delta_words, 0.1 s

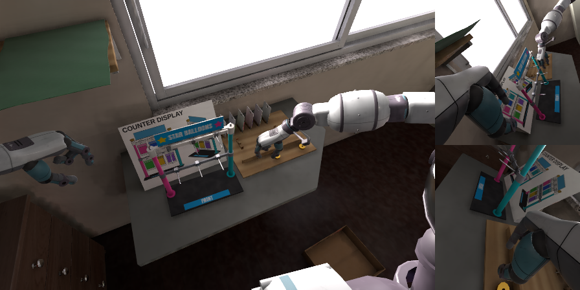R 183 805 598, 0 100 0, -100 0 7, 23, tips 21 28 153, 23 88 154, 8 55 93. L -375 446 305, 11 98 18, -54 21 -82, 20, tips 22 -30 153, 23 -86 155, 8 -54 93. Base. Camera 865, -4 77 64, 100 5 0

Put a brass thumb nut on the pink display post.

R right 0 tipaway 0 open 1t500500500i500500500m500500500 L right 0 open 1t500500500i500500500m500500500 B500500500
